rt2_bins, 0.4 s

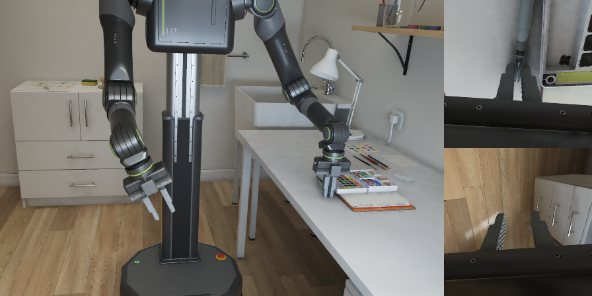R 538 -109 73, -4 42 -91, -8 90 42, 34. L 337 449 15, 0 0 -100, 12 99 0, 9. Camera 1510 -163 562, -93 19 -31, 19 98 5

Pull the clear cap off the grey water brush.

0 128 128 128 128 128 128 176 128 125 128 127 129 128 240
